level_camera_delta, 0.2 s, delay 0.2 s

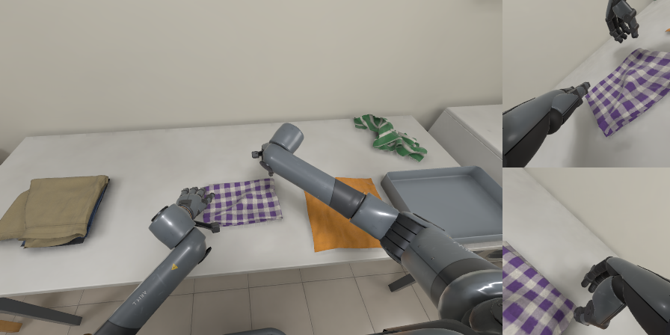R 65 597 526, 2 99 -10, -19 10 98, 37, tips 16 20 124, 26 73 124, 6 74 125, -15 74 121. L -166 615 333, -3 100 6, 9 7 -99, 26, tips 64 -99 76, 33 -138 102, 6 -146 108, -21 -140 102. Base. Head -7 49. Camera 1488, 0 75 66, 100 0 0

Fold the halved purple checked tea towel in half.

R490500498501501500499t500500500i500500500m500500500r500499500 L502503494501501500502t494496498i501495494m500493493r499495495 B500500500
